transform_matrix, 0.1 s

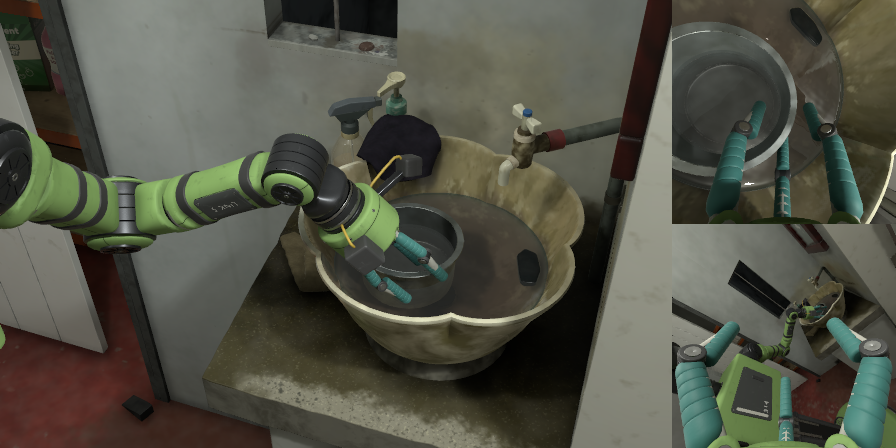R 410 -118 512, 3 100 -7, 94 -5 -32, 102. L 440 475 142, 56 26 -79, 83 -16 53, 50. Camera 643 -263 912, -29 69 -67, 93 35 -4
right matrix: 0.327 0.945 0.026 0.410 0.058 -0.047 0.997 -0.118 0.943 -0.324 -0.070 0.512; gripper: 0.102
left matrix: -0.013 0.830 0.557 0.440 0.953 -0.159 0.259 0.475 0.303 0.534 -0.789 0.142; gripper: 0.050

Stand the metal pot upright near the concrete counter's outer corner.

left matrix: -0.012 0.830 0.558 0.440 0.953 -0.159 0.258 0.476 0.303 0.535 -0.789 0.133
